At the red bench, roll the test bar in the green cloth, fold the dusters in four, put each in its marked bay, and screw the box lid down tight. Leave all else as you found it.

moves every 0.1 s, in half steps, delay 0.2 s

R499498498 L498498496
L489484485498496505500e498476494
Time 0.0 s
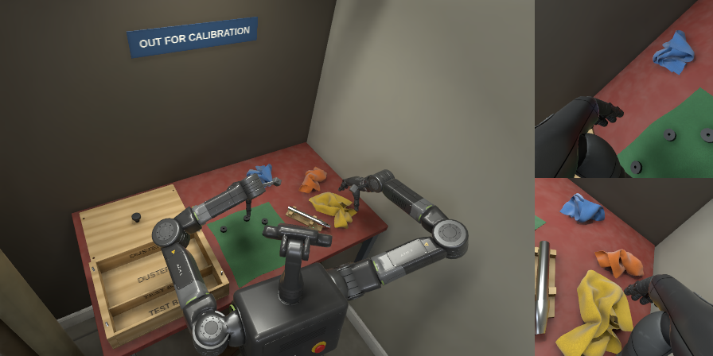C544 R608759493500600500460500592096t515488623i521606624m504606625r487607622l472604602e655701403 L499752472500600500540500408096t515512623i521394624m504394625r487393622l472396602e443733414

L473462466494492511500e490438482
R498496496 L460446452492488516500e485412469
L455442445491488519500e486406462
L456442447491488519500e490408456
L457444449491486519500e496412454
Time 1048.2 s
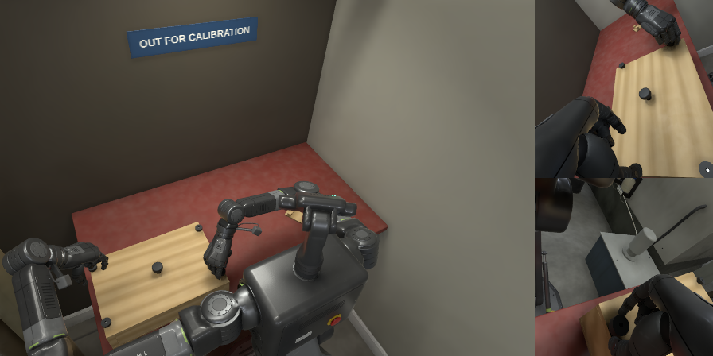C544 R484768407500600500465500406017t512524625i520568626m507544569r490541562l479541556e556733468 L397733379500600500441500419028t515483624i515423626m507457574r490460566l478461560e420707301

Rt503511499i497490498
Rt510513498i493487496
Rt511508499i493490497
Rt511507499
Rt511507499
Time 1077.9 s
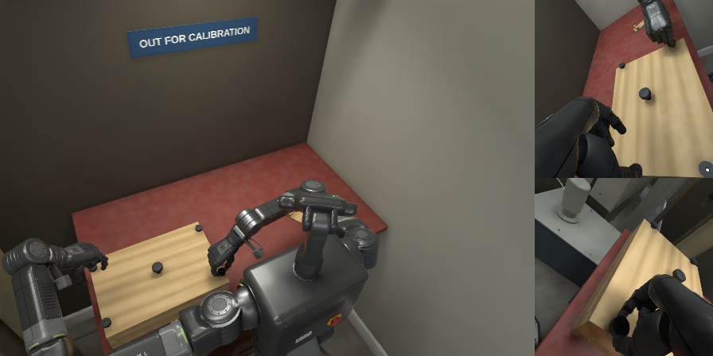C544 R484768406500600500413500450010t510529624i516563626m507545563r490543556l478542551e563733470 L396733379500600500441500419028t515483624i515423626m507457574r490460566l478461560e420707301

R501498502500510500500t518539482i506466483
R501496502500510500500
R501496502500508500500t519539481
R503498501501508502500
R503498501501510502500
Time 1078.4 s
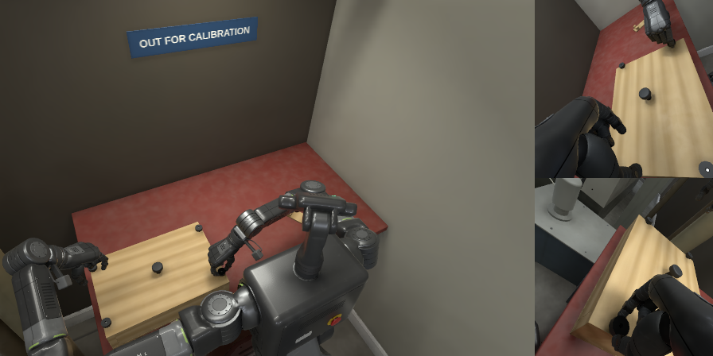C544 R484768407500600500411500455010t511529624i516563626m507545563r490543556l478542551e563734470 L397733379500600500441500419028t515483624i515423626m507457574r490460566l478461560e420707301

R503498501500510500500
R503498501500510500500
R503496501500510500500
R503498501500510500500
R501498502500508500500
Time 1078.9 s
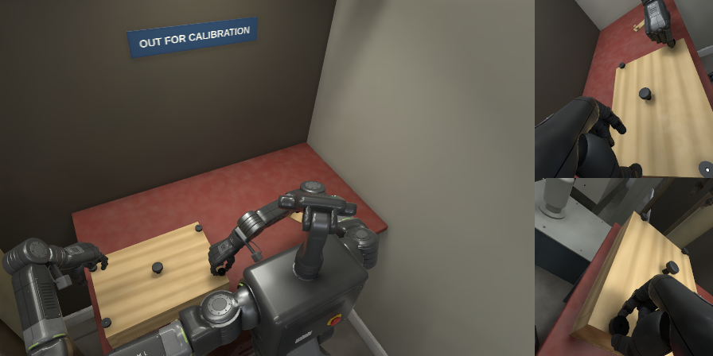C544 R484768407499600500408500460010t512528624i516563626m507545563r490543556l478542551e563734470 L396733379500600500441500419028t515483624i515423626m507457574r490460566l478461560e420707301

R503498501500508500500
R503498501500510500500
R503498501500510500500
R503496501500510500500
R503496501500510500500
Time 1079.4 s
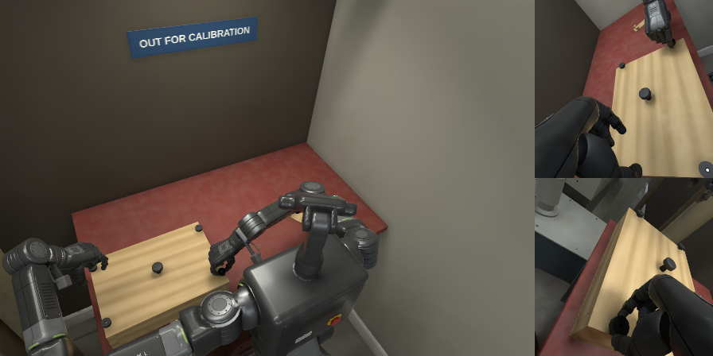C544 R484768407500600500406500465010t512528624i516563626m507545563r490543556l478542551e563735470 L397733379500600500441500419028t515483624i515423626m507457574r490460566l478461560e420707301

R503498501500510500500
R503498501500510500500
R503498501500510500500
R503498501500510500500
R503496501500510500500
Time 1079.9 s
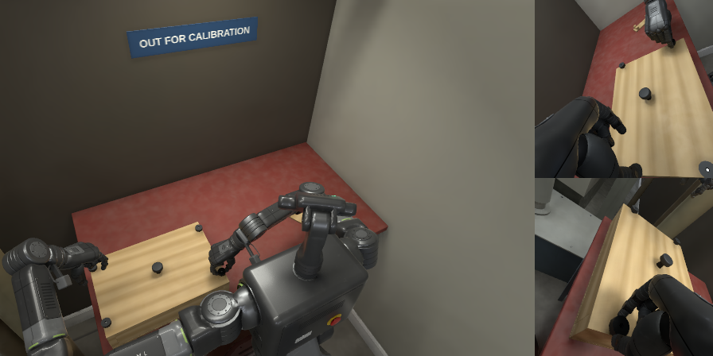C544 R484768407500600500404500471010t512529624i517563626m507545563r490543556l478542551e562735470 L396733379500600500441500419028t515483624i515423626m507457574r490460566l478461560e420707301

R503496501500510500500
R503498501500510500500
R503498501501510502500
R504498498500510500500
R504496490500508500500i507468484
